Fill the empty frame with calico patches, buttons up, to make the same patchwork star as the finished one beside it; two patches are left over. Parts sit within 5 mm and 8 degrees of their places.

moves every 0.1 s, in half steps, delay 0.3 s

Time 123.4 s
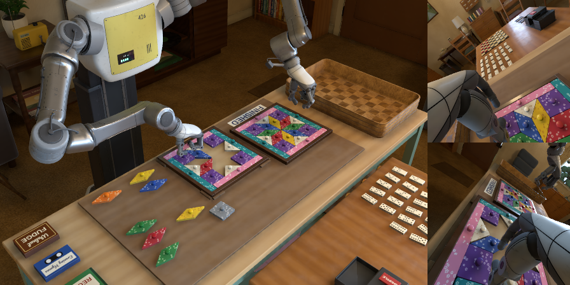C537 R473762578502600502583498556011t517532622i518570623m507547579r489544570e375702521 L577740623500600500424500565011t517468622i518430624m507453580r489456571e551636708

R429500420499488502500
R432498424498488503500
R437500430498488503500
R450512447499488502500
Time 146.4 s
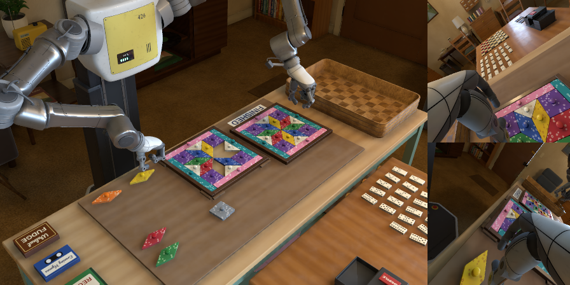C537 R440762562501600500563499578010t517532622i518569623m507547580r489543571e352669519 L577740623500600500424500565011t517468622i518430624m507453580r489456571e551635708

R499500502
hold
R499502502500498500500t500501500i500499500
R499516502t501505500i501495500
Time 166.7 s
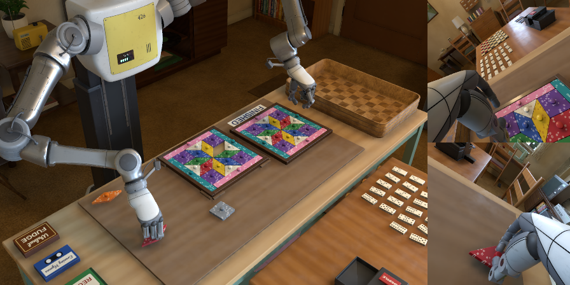C537 R454766493500600500549500413001t518538622i519563623m507547575r489543567e353705526 L577740623500600500424500565011t517468622i518430624m507453580r489456571e551636708

R542488600500494500500e548528501
R542498600500494500500e554536507
R541500599500494500500e558536509
R543498598501494498500e563536512
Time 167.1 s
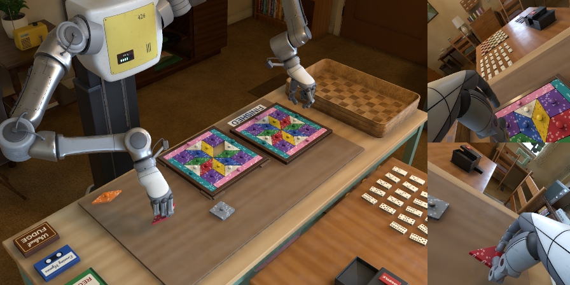C537 R461759507500600499552499415001t518538622i519563623m507547574r489544566e357706525 L577740623500600500424500565011t517468622i518430624m507453580r489456571e551636708

R543498598500494500500e566538514
R542498597500492500500e571536517
R541498599500492500500e574534521
R541500599500494500500e576534525
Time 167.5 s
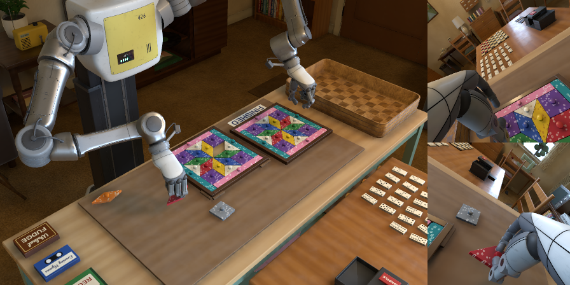C537 R470759527501600499556499417001t518538622i519563623m507547574r489544566e368714527 L577740623500600500424500565011t517468622i518430624m507453580r489456571e551636708

R541500599500494500500e577532530
R542498597501494498500e580530534
R542498597501494498500e581526537
R541500599500492500500e580524541
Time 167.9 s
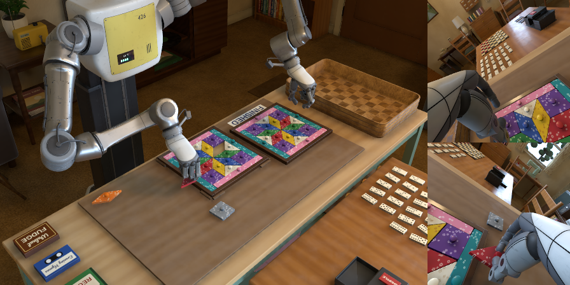C537 R479759547501600498560498420001t518538622i519563623m507547574r489544566e383721531 L577740623500600500424500565011t517468622i518430624m507453580r489456571e551636708

R542498597500492500500e582522547
R540500596500494500500e580520550
R540500596501494498500e578516552
R539498594501494498500e573512553
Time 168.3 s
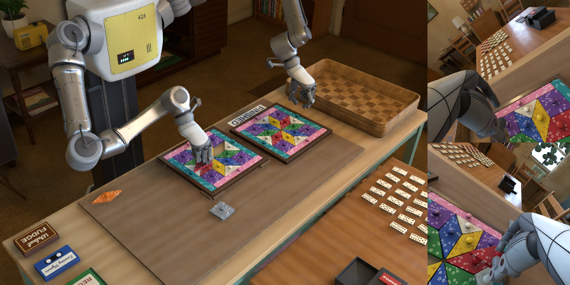C537 R489759570502600498564498423001t518538622i519563623m507547574r489544566e404728540 L577740623500600500424500565011t517468622i518430624m507453580r489456571e551636708

R536500584501494498500e562510552
R526516565501494498500e542510542
R515530544500494500500
R505526522
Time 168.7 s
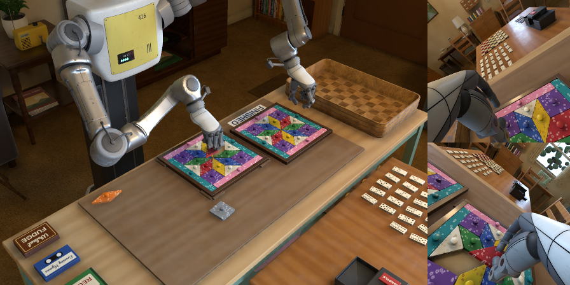C537 R497759587502600498566497425001t518538622i519563623m507547574r489544566e416731548 L577741623500600500424500565011t517468622i518430624m507453580r489456571e551636708

hold
hold
hold
hold
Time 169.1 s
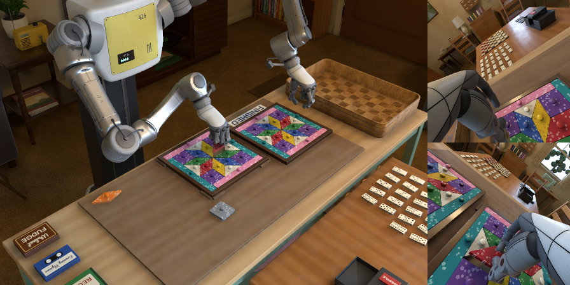C537 R502764597502600498569497428001t518538622i519563623m507547574r489544566e422733555 L577740623500600500424500565011t517468622i518430624m507453580r489456571e551636708

hold
R497498498t500503500i501496499m500500499
hold
R497498498
hold
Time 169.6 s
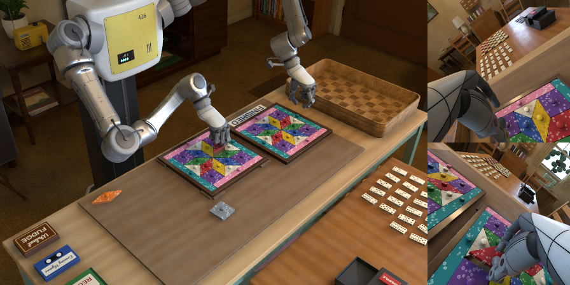C537 R502764597502600498569497428001t518538622i519563624m507547574r489544566e421733555 L577740623500600500424500565011t517468622i518430624m507453580r489456571e551636708

hold
R497506501500502500500
R497516501
R499516502
R498510499499502497500
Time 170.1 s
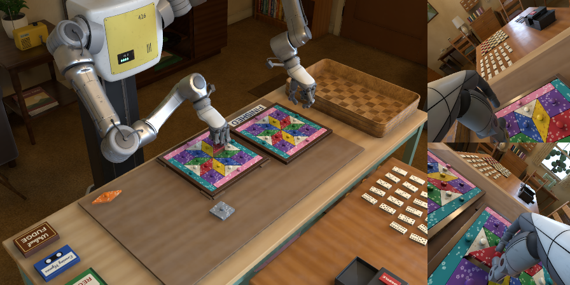C537 R502764596502600498569497428001t517537623i519563624m507547573r489544566e421733555 L577740623500600500424500565011t517468622i518430624m507453580r489456571e551636708

R497508501
R497512501
R497510501
R497506501500502500500
